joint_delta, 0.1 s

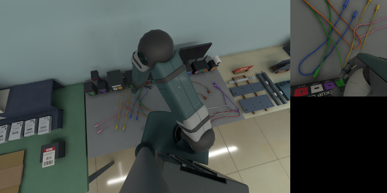R joints -53 47 122 -10 -111, 367 347 107, 75 6 -66, -62 41 -67, 13, tips 17 28 106, 17 67 107, 7 44 74. Torso joints 778. Base. Head 15 69. Camera -6 187 903, 35 9 -93, 25 -97 0

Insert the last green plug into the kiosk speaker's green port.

R507516513432563501t500499500i500500500m500500500 E499500
